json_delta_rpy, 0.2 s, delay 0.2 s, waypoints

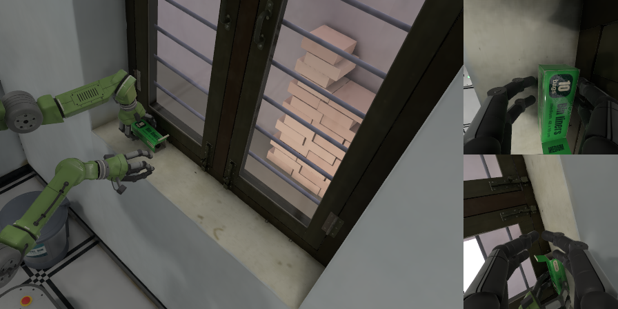R 595 -139 84, 90 -23 -37, -30 26 -92, 3, tips 18 -9 147, 18 10 147, -18 28 147, -18 -28 147. L 708 55 29, 21 -1 -98, 98 -5 21, 65, tips 18 65 146, 18 -16 146, -18 -16 146, -18 64 146. Camera 41 -814 1069, 59 38 -71, 66 -74 15

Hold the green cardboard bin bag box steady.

{"right": {"position": {"x": 0.5, "y": 0.0, "z": -0.2}, "thumb": {"thumb_x": 0.0, "thumb_y": 0.1, "thumb_z": 0.5}, "index": {"index_x": 0.0, "index_y": -0.3, "index_z": -0.1}, "middle": {"middle_x": 0.0, "middle_y": 0.6, "middle_z": 0.3}, "ring": {"ring_x": 0.0, "ring_y": -0.6, "ring_z": 0.3}}, "left": {"position": {"x": -0.2, "y": 0.1, "z": 0.3}, "rotation": {"roll": 0.0, "pitch": -0.2, "yaw": -0.1}, "grip": 0.34, "thumb": {"thumb_x": 0.0, "thumb_y": -17.5, "thumb_z": 0.2}, "index": {"index_x": 0.0, "index_y": 5.0, "index_z": 0.0}, "middle": {"middle_x": 0.0, "middle_y": 5.0, "middle_z": 0.0}, "ring": {"ring_x": 0.0, "ring_y": -6.0, "ring_z": 0.0}}}
